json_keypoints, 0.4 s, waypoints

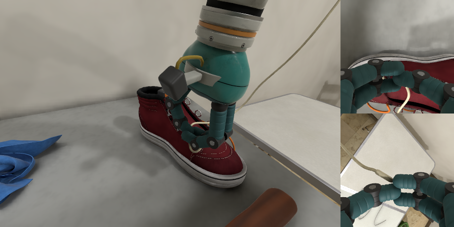R 454 -424 1174, 44 -24 -86, 71 -49 50, 0, tips 0 -5 129, 12 3 130, -12 3 130. L 384 -90 901, 16 13 -98, 82 53 21, 0, tips 0 4 129, 12 -1 130, -12 -2 131. Base. Head -12 30. Camera 197 -19 1061, 85 -18 -50, -21 -98 0
{"right": {"points": [401.1, -395.1, 1277.2, 447.0, -419.5, 1168.6, 461.3, -429.3, 1178.7], "thumb": [0.0, -4.8, 128.9], "index": [11.5, 3.5, 130.5], "middle": [-11.5, 2.6, 129.8]}, "left": {"points": [364.7, -106.4, 1018.6, 392.0, -85.0, 903.2, 375.5, -95.6, 899.1], "thumb": [0.0, 3.8, 129.2], "index": [11.5, -0.8, 129.6], "middle": [-11.5, -2.1, 131.5]}, "base": [0.0, 0.0, 0.000], "head": [-0.209, 0.526]}

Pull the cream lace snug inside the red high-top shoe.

{"right": {"points": [401.1, -395.2, 1277.4, 447.0, -419.6, 1168.7, 461.2, -429.3, 1178.8], "thumb": [0.0, -1.4, 126.6], "index": [11.5, 1.2, 129.2], "middle": [-11.5, -0.2, 128.1]}, "left": {"points": [352.0, -134.7, 1016.9, 378.2, -113.1, 901.4, 361.7, -123.7, 897.4], "thumb": [0.0, -1.0, 125.5], "index": [11.5, 2.3, 128.0], "middle": [-11.5, 3.1, 128.2]}}
